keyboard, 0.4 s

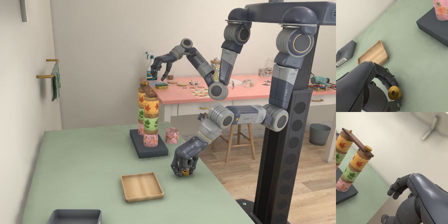R -37 299 1435, -33 90 -28, -69 -43 -58, 40, tips 15 19 124, 24 74 125, 6 74 125, -10 40 66, -22 39 59. L 77 528 909, 0 100 0, 96 0 27, 25, tips 15 -26 124, 24 -65 126, 6 -67 125, -10 -41 66, -21 -39 60. Base. Camera 1344, 1 32 95, 100 -3 0

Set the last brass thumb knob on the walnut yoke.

L> a1 r6 w1 x17 thumb 0 -9 -1 index -1 -2 -1 middle 0 4 0 ring 0 0 -3 little 1 0 -3
